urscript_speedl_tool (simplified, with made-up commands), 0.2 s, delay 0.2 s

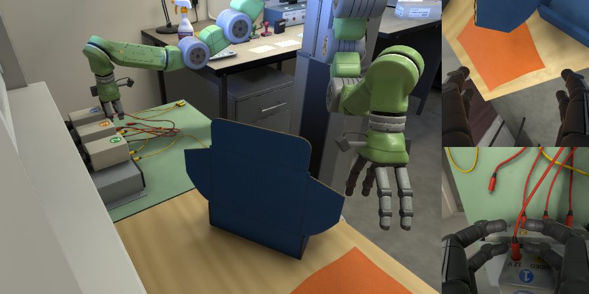R -401 533 1012, -8 98 16, 49 18 -86, 21, tips 18 -18 130, 18 19 131, -18 18 131, -18 -18 131. L 290 444 452, -4 94 -34, -3 34 94, 126, tips 18 74 147, 18 -74 147, -18 -74 147, -18 74 147. Base. Camera 619, -1 55 83, 100 2 0

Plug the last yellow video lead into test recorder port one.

right: speedl(in_tool([0.077, -0.015, -0.078, -0.08, -0.12, 0.06]), a=5)
right: rq_move(218)
right: set_thumb([0.000, 0.000, 0.000])
right: set_index([0.000, 0.000, 0.000])
right: set_middle([0.000, 0.000, 0.000])
right: set_ring([0.000, 0.000, 0.000])
left: speedl(in_tool([0.000, 0.000, 0.000, 0.00, 0.00, 0.00]), a=5)
left: rq_move(0)
left: set_thumb([0.000, 0.000, 0.000])
left: set_index([0.000, 0.000, 0.000])
left: set_middle([0.000, 0.000, 0.000])
left: set_ring([0.000, 0.000, 0.000])
set_base([0.000, 0.000, 0.00])
